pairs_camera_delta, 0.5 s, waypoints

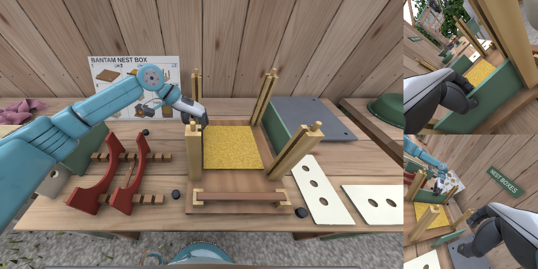R 401 -68 226, -14 50 86, -55 -76 35, 51, tips 15 14 124, 24 79 126, 6 80 125. L -20 -19 501, 8 66 74, -100 5 6, 3, tips 16 -39 123, 24 -57 125, 7 -57 124. Base. Head 0 48. Camera 494, 0 -67 -74

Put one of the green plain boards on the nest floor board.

R: position x=-12 y=-1 z=+47 rotation rx=+1.7 ry=-3.5 rz=-8.3 grip=-14 thumb thumb_x=+1 thumb_y=+7 thumb_z=+0 index index_x=+0 index_y=-8 index_z=+0 middle middle_x=+0 middle_y=-7 middle_z=+0 | L: position x=+0 y=+0 z=+0 rotation rx=+0.1 ry=-0.3 rz=+0.2 grip=+3 thumb thumb_x=+0 thumb_y=+2 thumb_z=+0 index index_x=+0 index_y=-2 index_z=+0 middle middle_x=+0 middle_y=-2 middle_z=+0 | base forward=+0 left=-1 turn_left=+0.0
